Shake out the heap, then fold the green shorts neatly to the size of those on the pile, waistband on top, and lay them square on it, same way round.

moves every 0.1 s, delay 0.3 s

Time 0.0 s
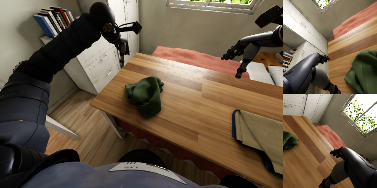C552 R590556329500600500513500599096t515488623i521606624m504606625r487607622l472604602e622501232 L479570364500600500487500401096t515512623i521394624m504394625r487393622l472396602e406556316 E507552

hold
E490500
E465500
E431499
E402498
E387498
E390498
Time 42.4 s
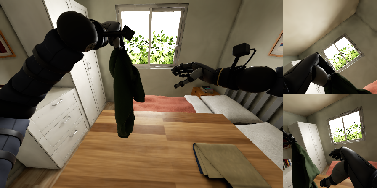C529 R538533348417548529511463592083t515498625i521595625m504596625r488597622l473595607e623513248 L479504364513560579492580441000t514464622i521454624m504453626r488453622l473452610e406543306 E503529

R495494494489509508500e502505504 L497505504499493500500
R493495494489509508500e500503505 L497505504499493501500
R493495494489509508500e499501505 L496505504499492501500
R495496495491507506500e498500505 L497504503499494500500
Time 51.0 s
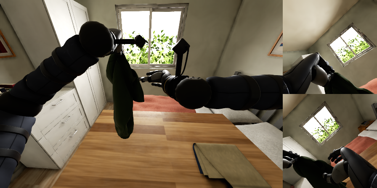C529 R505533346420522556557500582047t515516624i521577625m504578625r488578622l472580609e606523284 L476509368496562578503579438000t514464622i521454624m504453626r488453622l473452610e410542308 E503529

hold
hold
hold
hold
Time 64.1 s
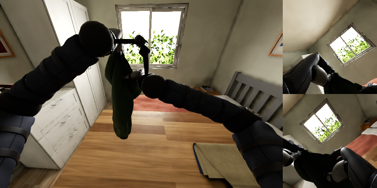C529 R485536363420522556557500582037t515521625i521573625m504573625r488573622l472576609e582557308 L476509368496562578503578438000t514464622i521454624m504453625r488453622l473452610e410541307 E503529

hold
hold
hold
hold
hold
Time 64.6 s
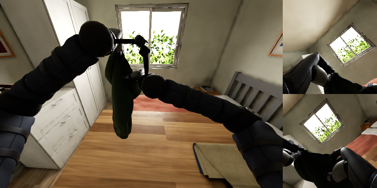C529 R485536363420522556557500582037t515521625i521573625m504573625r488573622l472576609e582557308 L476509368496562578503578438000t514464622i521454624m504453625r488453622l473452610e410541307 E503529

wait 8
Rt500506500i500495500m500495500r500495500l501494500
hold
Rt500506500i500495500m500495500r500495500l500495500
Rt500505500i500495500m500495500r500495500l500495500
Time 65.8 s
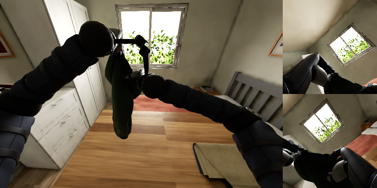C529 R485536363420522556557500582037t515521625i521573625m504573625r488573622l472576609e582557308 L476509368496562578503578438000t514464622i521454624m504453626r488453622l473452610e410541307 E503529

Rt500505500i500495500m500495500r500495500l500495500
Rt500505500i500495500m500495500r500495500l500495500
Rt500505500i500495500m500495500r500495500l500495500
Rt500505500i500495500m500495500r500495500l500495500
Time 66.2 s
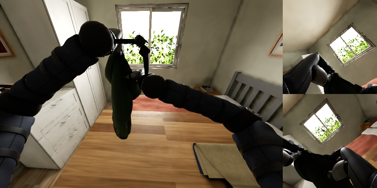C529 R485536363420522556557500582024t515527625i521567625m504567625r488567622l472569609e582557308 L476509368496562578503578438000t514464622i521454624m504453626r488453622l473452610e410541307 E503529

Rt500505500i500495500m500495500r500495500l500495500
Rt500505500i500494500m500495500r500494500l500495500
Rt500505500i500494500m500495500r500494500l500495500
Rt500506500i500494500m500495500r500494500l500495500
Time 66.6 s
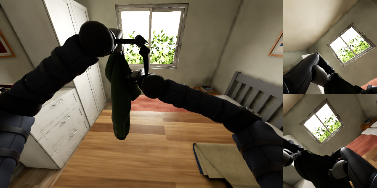C529 R485536363420522556557500582012t515533625i521561626m504560625r488561622l472562609e582557308 L476509368496562578503578438000t514464622i521454624m504453626r488453622l473452610e410541307 E503529

Rt500506500i500493500m500495500r500494500l500495500
Rt500507499i500493499m500495500r500494500l500495500
Rt500508499i500492498m500494499r500495499l501495500
Rt500505499i500496499m500495499
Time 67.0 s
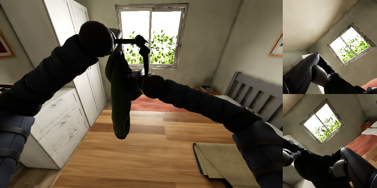C529 R485536363420522556557500582001t515538625i521555626m504555626r488554622l472556609e582557308 L476509368496562578503578438000t514464622i521454624m504453626r488453622l473452610e410541307 E503529

Rt501519494i499489496m500494497
Rt503534485i498481492m501491495l500499500
Rt506546474i497474487m501487492
hold
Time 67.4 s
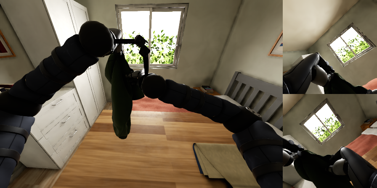C529 R485536363420522556557500582000t515538627i522553626m504552627r488547621l472550609e582557308 L476509368496562578503578438000t514464622i521454624m504453626r488453622l473452610e410541307 E503529

hold
Rt505544475
hold
hold
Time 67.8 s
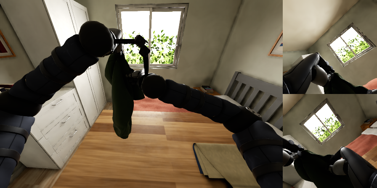C529 R485536363420522556557500582000t516540626i521553626m508552627r488547621l472549609e582557308 L476509368496562578503578438000t514464622i521454624m504453626r488453622l473452610e410541307 E503529

hold
hold
R501500500
hold
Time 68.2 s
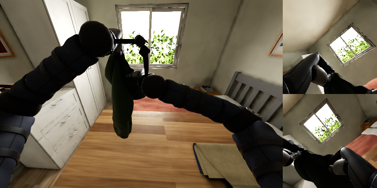C529 R485536363420522556557500582000t516540626i521552626m508552627r488547621l472549609e582557308 L476509368496562578503579438000t514464622i521454624m504453626r488453622l473452610e410541307 E503529

hold
hold
hold
hold
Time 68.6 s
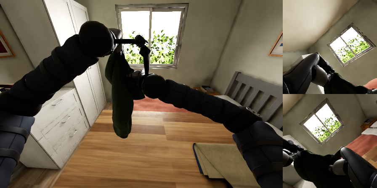C529 R485536363420522556557500582000t516540626i521552626m508552627r488547621l472549609e582557307 L476509368496562578503578438000t514464622i521454624m504453626r488453622l473452610e410541307 E503529

hold
hold
hold
hold
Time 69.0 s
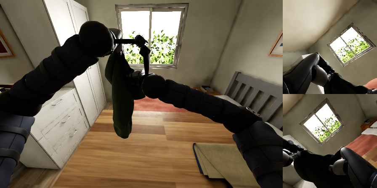C529 R485536363420522556557500582000t516540626i521552626m508552627r488547621l472549609e582557307 L476509368496562578503578438000t514464622i521454624m504453626r488453622l473452610e410541307 E503529

hold
hold
hold
R500499499500499500500 L500499499500501500500
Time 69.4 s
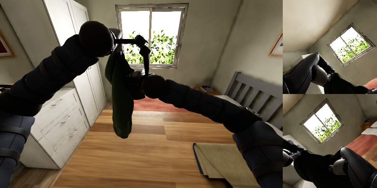C529 R485536363420522556557500582000t516540626i521552626m508552627r488547621l472549609e582557307 L476509368496562578503578438000t514464622i521454624m504453626r488453622l473451610e410541307 E503529

R502498499500497499500 L498500499500506500500
R505497500499494499500 L496500499500511500500
R506496500499493499500 L494500499500513500500
R506495500499493498500 L493500499500513500500
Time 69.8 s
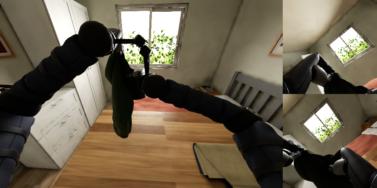C529 R485536363419522555556500583000t516540626i521552626m508552627r488547621l472549609e583557307 L476509368498562578502579438000t514464622i521454624m504453626r488453622l473452610e410541307 E503529

R507493499499493498500 L494500499500513500500
R507491499500492499500 L494500499500513500500e481508489
R507490499500492499500 L494501499500513500500
R507489499499493498500 L493502499500513500500
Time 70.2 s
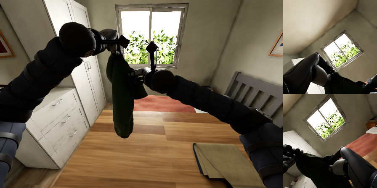C529 R488534363415525546548500588000t516540626i521552626m508552627r488547621l472549609e588557306 L474509368513562577490578439000t514464622i521454624m504453625r488453622l473452610e402546304 E503529

R507487499499493498500 L493503498500514500500
R506485499500492498500 L492504498500514500500
R507482499500492498500 L492507498500513500500
R507479498499492498500e506484495 L493509498500513500500
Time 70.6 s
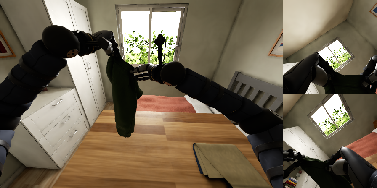C529 R490530362411527536537500593000t516540626i521552626m508552627r488547621l472549609e592555303 L472511368528562573478578442000t514464622i521454624m504453626r488453622l473452610e394551300 E503529

R508476498499492498500 L493510498500513500500
R508475498500493499500 L492510498500512500500
R505483499500496500500 L494507499500507500500
hold
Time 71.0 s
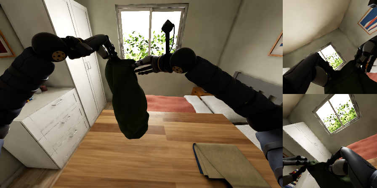C529 R493522362408531525526500597000t516540626i521553626m508552626r488547621l472549609e596550301 L470514366542562566466578448000t514464622i521454624m504453626r488453622l473452610e388556295 E503529

R503498500500500500500
L500501500
hold
R502498499
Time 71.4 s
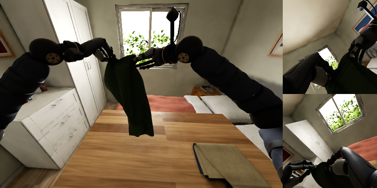C529 R494517361407532519520500598000t516540626i521553626m508552626r488547621l472549609e596547301 L469516366548562562462579451000t514463622i521453625m504453626r488453622l473452610e385559292 E503529

Lt505472487i497517491m501508495r499497500l499497500
Lt502492497i500495500m500489500r499488502l496483503
L499501500t500522503i501469503m500468502r499463502l497465501
Lt500536503i501457501m499462502r500464500l500466499
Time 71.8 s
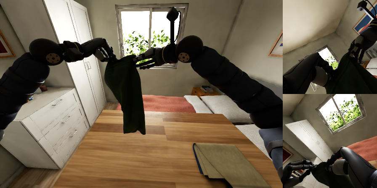C529 R494517361407532519520500598000t516540626i521553626m508552626r488547621l472549609e596547301 L469516366548562562462579451000t514463622i521453625m504453626r488453622l473451610e385559292 E503529

Lt500538501i498464498m501473499r501476498l502477497
Lt500519499i498483497m501485497r501490498l502489497
Lt500505499i499496499m502492498r501493499l502493498
hold
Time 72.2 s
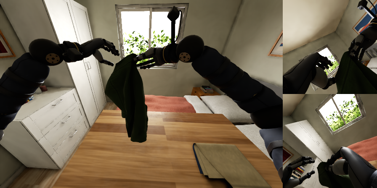C529 R495517361407532520521500598000t516540626i521553626m508552626r488547621l472549609e596547301 L468517366548562562462579451053t515487626i523418628m502420628r487418624l470416611e385559292 E503529

Lm500498500r500497499
hold
hold
hold
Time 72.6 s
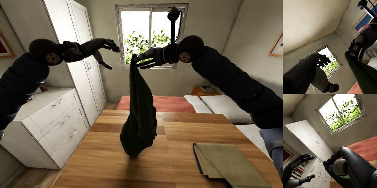C529 R495517361407532520521500598000t516540626i521553626m508552626r488547621l472549609e596547300 L468517366548562562462578451074t515498624i521409626m504410625r488409622l473409609e385559292 E503529

hold
hold
hold
hold
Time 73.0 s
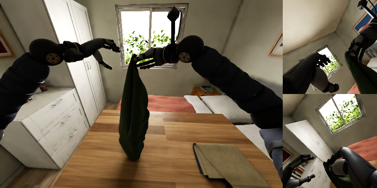C529 R495517361407532520521500598000t516540626i521553626m508552626r488547621l472549609e596547300 L468517366548562562462578451073t515498624i521409626m504409625r487409621l473408608e385559292 E503529

hold
hold
hold
hold
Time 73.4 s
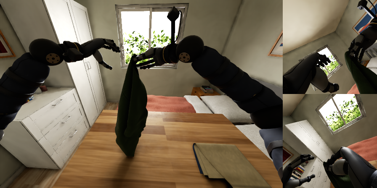C529 R495517361407532520521500598000t516540626i521553626m508552626r488547621l472549609e596547301 L468517366548562562462578451073t515498624i521409626m504409625r487409621l473408608e385559292 E503529

R505491497 L486499493495501500500
R510482495 L471499487491502500500
R511478493 L466498484490502500500
R510479493 L469498484489502500500
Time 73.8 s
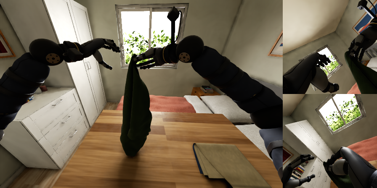C529 R495517361407532519521500598000t516540626i521553626m508552626r488547621l472549609e596547300 L468517366548563561462578450073t515498624i521409626m504409625r487409621l473408608e385559292 E503529

R510480495 L475499488489502500500
R510483497 L481499492489502499500
R509484498 L486501494488500496500
R507483497500500499500e500487496 L489503495488498492500
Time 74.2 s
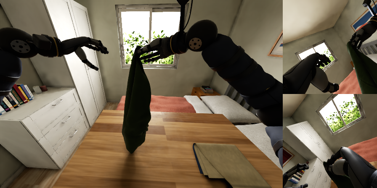C529 R500508359407532520521500598000t516540626i521553626m508552626r488547621l472549609e598543299 L454517359550571549460569440073t515498624i521409626m504409625r487409621l473408608e380557285 E503529

R505484496500500498500 L490505495488497491500e493501490
R505484495500500498500 L489507494488496491500
R505485496500500498500 L490511495488496490500
R505486497499500498500 L492515496488497490500
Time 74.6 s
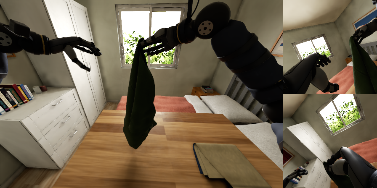C529 R503501357408533520521500598000t516540626i521553626m508552626r488547621l472549609e598539297 L448518356556575537466561428073t515498624i521409626m504409625r487409621l473408608e377556282 E503529

R505486498499500498500 L493517497487497491500
R505487497499500498500 L493519496487497491500
R504487496500500498500 L493522496488497490500
R504487496500500498500 L494523496488497490500
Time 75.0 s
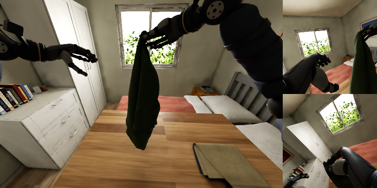C529 R505495356409536519521500598000t516540626i521553626m508552626r488547621l472549609e597534296 L444523354565572526479550416073t515498624i521409626m504409625r487409621l473408608e374558277 E503529

R504487497500500498500 L494525497488497491500
R503488498500500498500 L494528498488497491500
R503489498500500498500 L496531498488497491500
R503489498499500498500 L496533498488496490500
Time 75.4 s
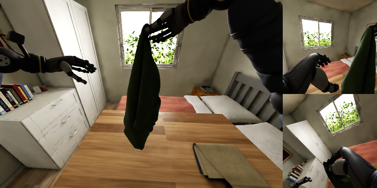C529 R507490355410539519521500598000t516540626i521553626m508552626r488547621l472549609e596530296 L442533352574565516489535407073t515498624i521409626m504409625r487409621l473408608e370562270 E503529

R502489498499500498500 L497534498488496490500
R501491498500500498500 L497535499487497491500
R501492498500500498500 L498538499487497491500
R501493499500500498500 L498536500489497491500
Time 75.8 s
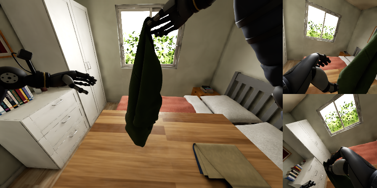C529 R508485355411542519521500598000t516540626i521553626m508552626r488547621l472549609e594526295 L440547351582556509499518402073t515498624i521409626m504409625r487409621l473408608e367564262 E503529

L499522500494498495500
L500507499498500499500
R501499499 L501500499
L501499500500500500500
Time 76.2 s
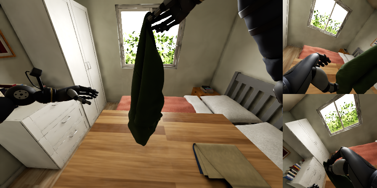C529 R509482354413545519521500598000t516540626i521553626m508552626r488547621l472549609e591523294 L439562351589546504504501400073t515498624i521409626m504409625r487409621l473408608e365565255 E503529

hold
hold
hold
hold
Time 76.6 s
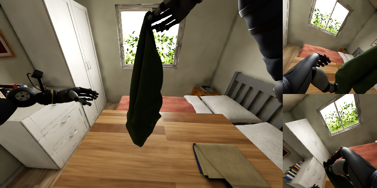C529 R509482354413545519521500598000t516540626i521553626m508552626r488547621l472549609e591523294 L440562351589545504504500400073t515498624i521409626m504409625r487409621l473408608e365565255 E503529

hold
hold
hold
hold
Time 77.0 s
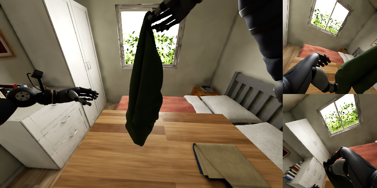C529 R509482354413545519521500598000t516540626i521553626m508552626r488547621l472549609e591523294 L440562351589545504504500400073t515498624i521409626m504409625r487409621l473408608e365565255 E503529

hold
hold
hold
hold
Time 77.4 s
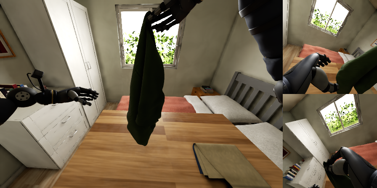C529 R509482354413545519521500598000t516540626i521553626m508552626r488547621l472549609e591523294 L440562351589545504504500400073t515498624i521409626m504409625r487409621l473408608e365565255 E503529

hold
hold
hold
hold
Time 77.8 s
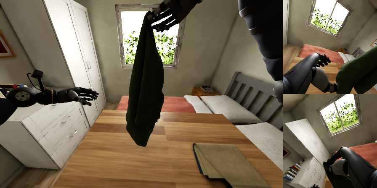C529 R509482354413545519521500598000t516540626i521553626m508552626r488547621l472549609e591523294 L440562351589545504504500400073t515498624i521409626m504409625r487409621l473408608e365565255 E503529

hold
hold
hold
hold
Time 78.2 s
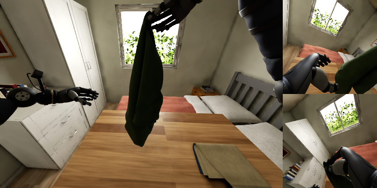C529 R509482354413545519521500598000t516540626i521553626m508552626r488547621l472549609e591523294 L440562351589545504504500400073t515498624i521409626m504409625r487409621l473408608e365565255 E503529

hold
hold
hold
hold
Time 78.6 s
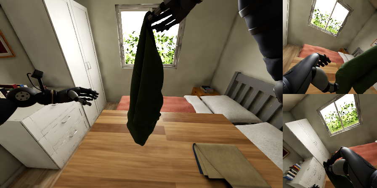C529 R509482354413545519521500598000t516540626i521553626m508552626r488547621l472549609e591523294 L440562351589545504504500400073t515498624i521409626m504409625r487409621l473408608e365565255 E503529

hold
hold
hold
hold
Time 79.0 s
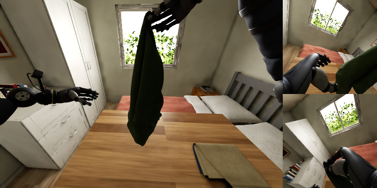C529 R509482354413545519521500598000t516540626i521553626m508552626r488547621l472549609e591523294 L440562351589545504504500400073t515498624i521409626m504409625r487409621l473408608e365565255 E503529

hold
hold
hold
hold
